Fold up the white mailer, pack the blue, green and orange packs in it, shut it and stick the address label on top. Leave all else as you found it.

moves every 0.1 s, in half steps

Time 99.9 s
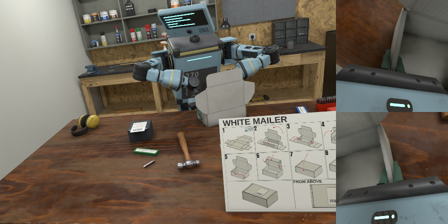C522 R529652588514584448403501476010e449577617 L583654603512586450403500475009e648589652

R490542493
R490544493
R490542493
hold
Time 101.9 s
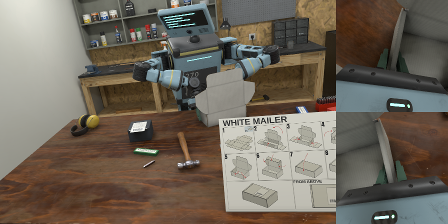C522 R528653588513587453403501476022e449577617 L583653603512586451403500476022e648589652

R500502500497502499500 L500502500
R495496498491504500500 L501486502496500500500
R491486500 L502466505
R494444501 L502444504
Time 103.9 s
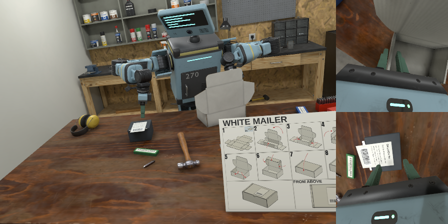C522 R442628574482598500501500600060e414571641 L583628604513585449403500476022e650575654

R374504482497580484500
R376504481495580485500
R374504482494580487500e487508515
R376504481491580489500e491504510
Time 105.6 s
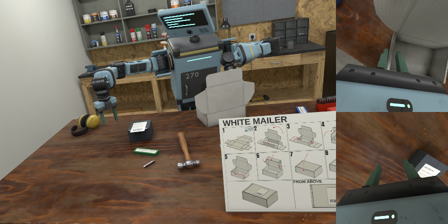C522 R401629568500600500579500561060e409575645 L583628604513585449403500476022e650575654

B499495514
B498489530
B498483546
B498478558
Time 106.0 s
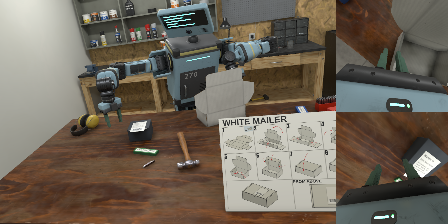C522 R410628558500600500574500567060e411575636 L588628609517585450405500468022e651575663

B498475566
B497473570
B497474568
B498476563
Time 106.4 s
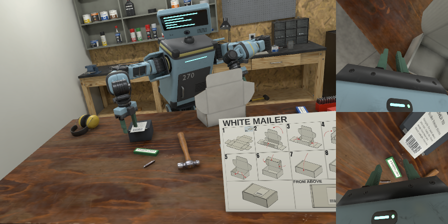C522 R436629533500600500557500582060e419575611 L599628622528585455415500448022e649575686

B498480554
B498485541
B499491525
hold
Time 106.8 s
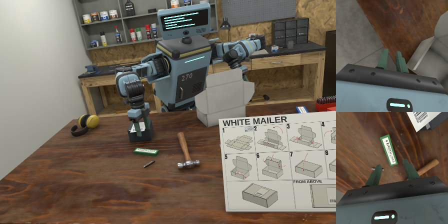C522 R451629523500600500548500588060e427575597 L603628629533585458421500439022e645575701

hold
hold
hold
hold
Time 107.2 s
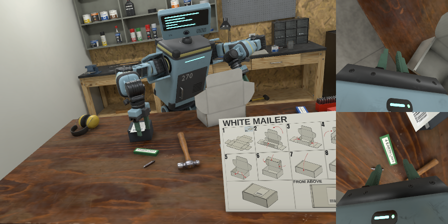C522 R451629523500600500548500587060e427575597 L604628629533585458421500439022e645575701

hold
hold
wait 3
R498508501
R490546498500494500500
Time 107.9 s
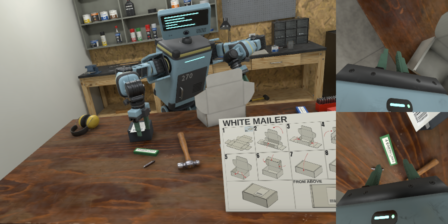C522 R451629523500600500548500587060e427575597 L604628629533585458421500439022e645575701

R485588496500488500500
R485610496500490500500
R490606498500494500500
R497578499
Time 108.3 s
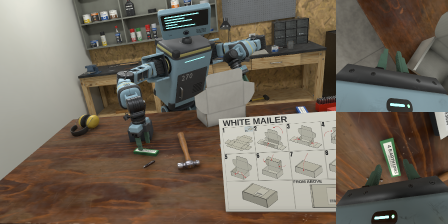C522 R448650522500600501542500591060e428583596 L603628629533585458421500439022e645575701

R500548500498500501466
R500522500
hold
hold
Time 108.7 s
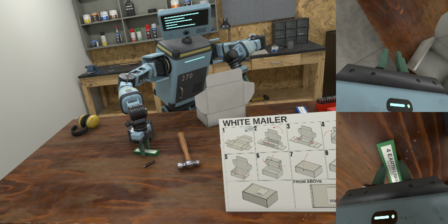C522 R448657522500600500542500591036e428585595 L604628629533585458421500439022e645575701

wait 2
R500498500
R500486500
R500466500
R502422499499498498500
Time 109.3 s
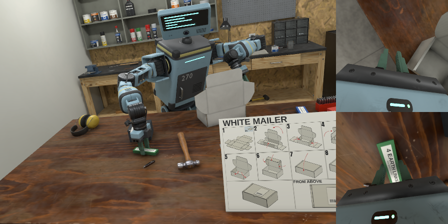C522 R448654522500600500542500591035e428584596 L603628629533585458421500439022e645576701

R503382503
R509366516e483448512
R516382532502496499500
R529428559502478499500
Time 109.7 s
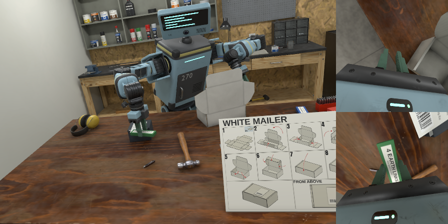C522 R450629525500600499541500591035e424575599 L604628629533585458421500439022e645575701

R539474583501460502500
R546494598500448500500
R553496610502440499500
R559498623502434499500
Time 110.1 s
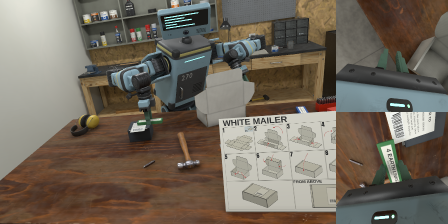C522 R459626545500600500506501600035e412578607 L603628629533585458421500439022e645575701

R562498624502432499500
R560498624502432499500
R560498624502434499500
R566500619502434499500
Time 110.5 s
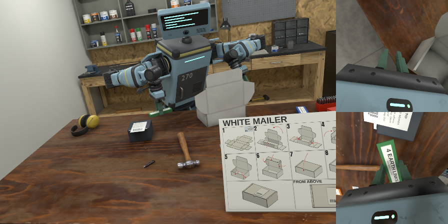C522 R472626571500600499458501591035e406581612 L604628629533585458421500439022e645575701

R580500607502432499500
R597500586502432499500e546468460 Le499500498
R616502560502432499500e575452438
R627502540500432500500e602450428
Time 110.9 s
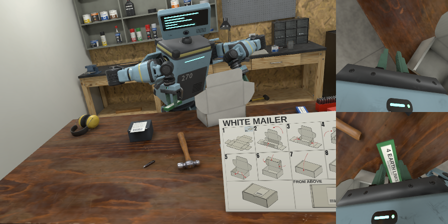C522 R491626590500600499420500560035e415575605 L603628629533585458421501439022e645575701

R634502535502434499500e618456430
R634502535502434499500e626462439
R634500535501432497500e634468451
R627502533501436497500e631480464 Le500502500
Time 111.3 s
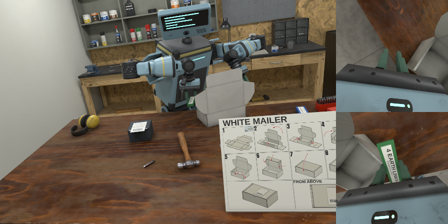C522 R519627597499600500401499515035e442567592 L604628629533585458421501439022e645576701

R615502532501442497500e618490476
R592500525501454497500e597492487
R563502518500468500500
R537498510499482498500
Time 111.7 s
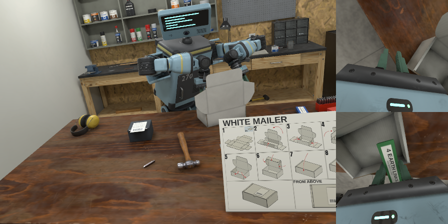C522 R538628603499600500402499481035e462565589 L604628629533585458421500439022e645576701

hold
R504498500502498499500
R500500500
hold
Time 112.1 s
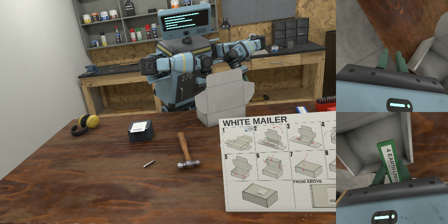C522 R540628603500600500403500478035e464565589 L603628629533585458421500439022e645576701

hold
hold
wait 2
R499498503
hold
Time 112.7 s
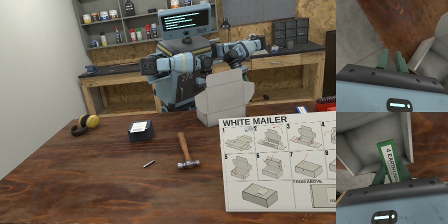C522 R540628603500600500403500478035e464565589 L604628629533585458421500439022e645576701

R498496501
hold
hold
R512510462500496500500
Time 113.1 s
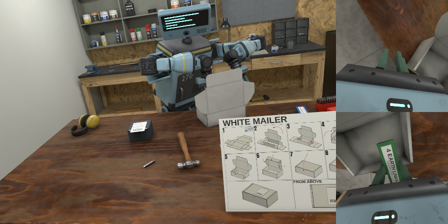C522 R540628603500600500403500477035e464565589 L604628629533585458421500439022e645576701

R522528427500494500500
R517560435
R509584465e515538493
R502598490e513540494
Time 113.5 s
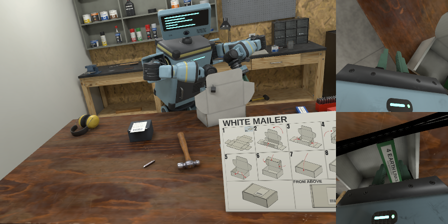C522 R544642591500600500403500475035e467572587 L604628628533585458421500439022e645576701

R502596499e511542495
R499574503e509536496
R500538500
R500516500
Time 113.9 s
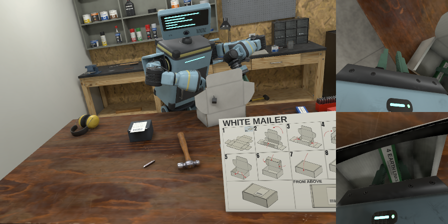C522 R544656591500600500403500475035e469579586 L604628629533585458421500439022e645576701

R500510500500500500512
hold
R500504500500500500500
hold
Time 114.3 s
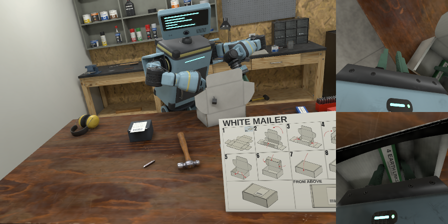C522 R544656591500600500403500475047e469580586 L604628629533585458421500439022e645575701

R498498501
R498478501
R500450500
R502412499
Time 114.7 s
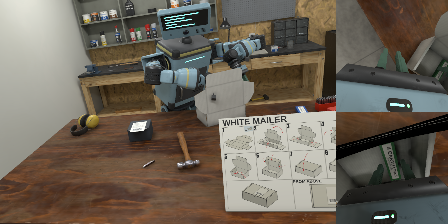C522 R544649591500600500403500475047e468578587 L604628629533585458421500439022e645576701

R496386502e484444507
R478382501e467442510
R452398501501504502532e448452512
R415440501503524501500e414476514
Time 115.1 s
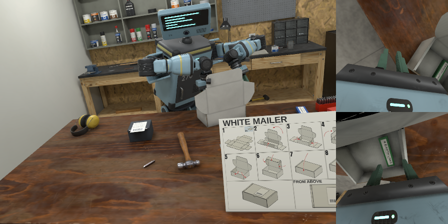C522 R537626592500600500402500478062e461566589 L604628629532585458421500439022e645575701

R384480501507546501500e384502519
R368500500507558501500e368518528
R367504500507560501500e365526541
R367504502507560501500e365534551
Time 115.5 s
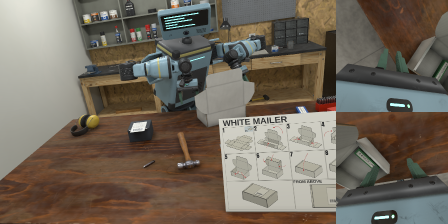C522 R512626591501600504401500514079e434569594 L603628629532585458421500439022e645576701

R369500501506560499500e370540567
R367504502508562499500e376550580
R367504500508562499500
R368504500505560498500
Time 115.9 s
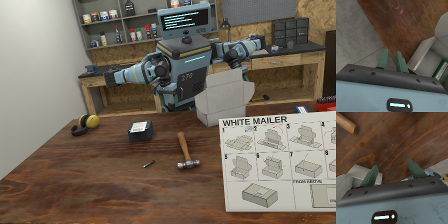C522 R481626591507599508420501560079e408579611 L603628629533585458421500439022e645575701

R370504494505560498500
R385504464505560498500e446552581
R404506427505560498500
R426506397503560497500
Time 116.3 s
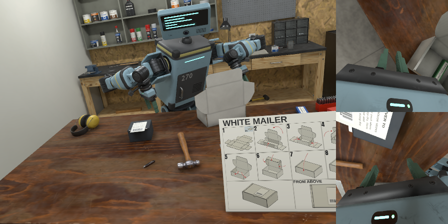C522 R458626581514599507454500589079e395590627 L603628629533585458421500439022e645576701

R439506383503560497500
R445506378501560497500
R445506376500562496500
R445506376499562494500
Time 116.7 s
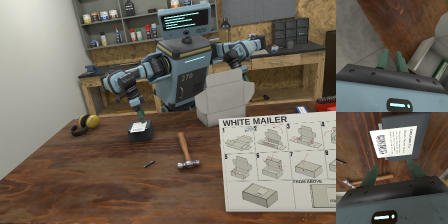C522 R446627555520598502497499600079e398587623 L604628629533585458421500439022e645575701

R445506376498562496500
R446506375497560497500
R446506375497560497500
R450504387497556497500e554472443
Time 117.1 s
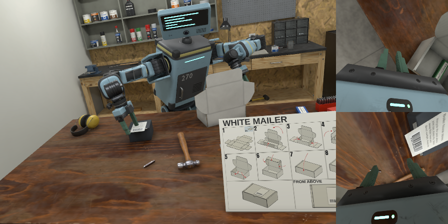C522 R435628530522597492539498592079e407582612 L604628629533585458421500439022e645575701

R455504400497550497500
R464502420495538498500
R480504456496520502500
hold
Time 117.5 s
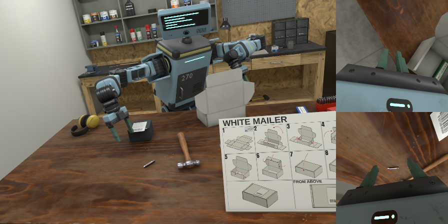C522 R430629517521597486558499581079e417578602 L604628629533585458421500439022e645575701

R498500496498502501500
hold
hold
hold
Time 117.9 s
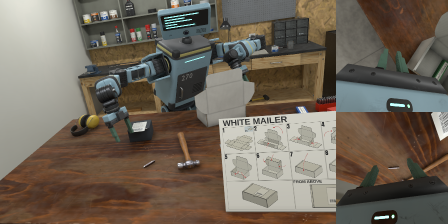C522 R430629517521597485559500581079e418578602 L604628629533585458421500439022e645575701

hold
B501499505
B504497517
B507495532
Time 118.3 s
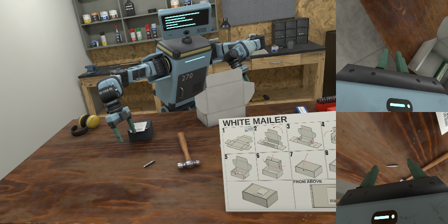C522 R436628513522596485556500583079e420578600 L606628631534585459423500436022e645575703

B511493546
B513491557
B515490565
B516489571
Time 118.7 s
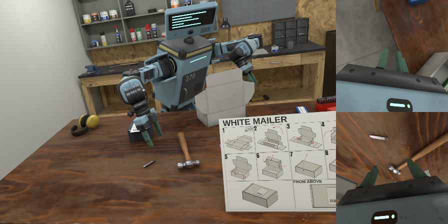C522 R473629496524597490541500591079e440578580 L620628641541585466435500424022e646575718

B517488574
B517488574
B517489571
B515490564
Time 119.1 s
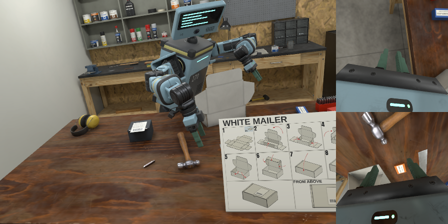C522 R521629483526597495520500598079e471578558 L633628657547585475453500412022e642575738

B513491556
B510493545
B507495532
B503498516
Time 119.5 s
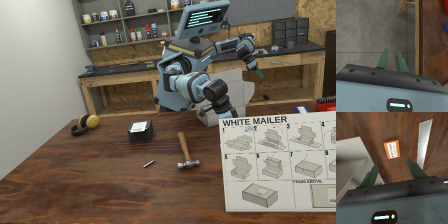C522 R548629481526597498509500600079e493578549 L639628667549585481463500407022e638575750

hold
hold
hold
hold
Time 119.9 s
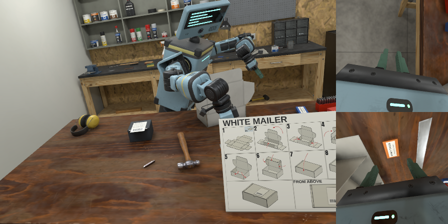C522 R549629481526597498508500600079e494578548 L639628668550585481464500407022e637575751

hold
hold
hold
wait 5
R500544504500504500500 L529500522502466510540
